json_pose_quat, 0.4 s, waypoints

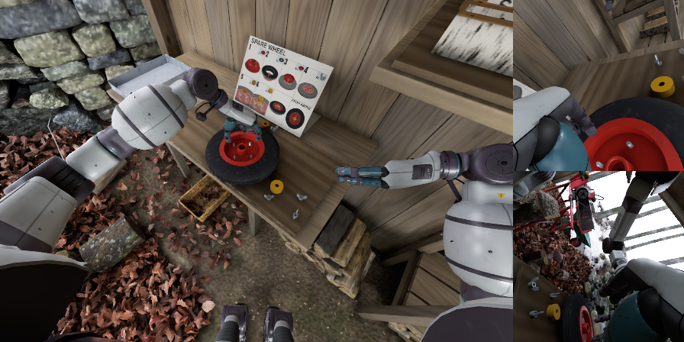R 450 -259 1051, 52 51 -69, -43 85 30, 119, tips 21 -14 152, 30 130 154, 6 130 155. L 635 101 962, 3 2 -100, -15 99 1, 61, tips 22 -3 153, 21 -113 155, 8 -54 93. Base. Head 5 56. Camera 110 7 1528, 56 5 -83, 9 -100 0
{"right": {"position": [0.450, -0.259, 1.051], "rotation": [0.324, -0.157, 0.906, 0.222], "gripper": 0.119, "thumb": [0.021, -0.014, 0.152], "index": [0.030, 0.130, 0.154], "middle": [0.006, 0.130, 0.155]}, "left": {"position": [0.635, 0.101, 0.962], "rotation": [0.016, -0.075, 0.997, 0.007], "gripper": 0.061, "thumb": [0.022, -0.003, 0.153], "index": [0.021, -0.113, 0.155], "middle": [0.008, -0.054, 0.093]}, "base": [0.000, 0.000, 0.000], "head": [0.086, 0.980]}

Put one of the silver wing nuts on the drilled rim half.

{"right": {"rotation": [0.325, -0.158, 0.906, 0.222]}, "left": {"position": [0.650, 0.088, 0.972], "rotation": [0.016, -0.088, 0.996, 0.006], "gripper": 0.060, "thumb": [0.022, -0.004, 0.153]}, "head": [0.083, 0.979]}
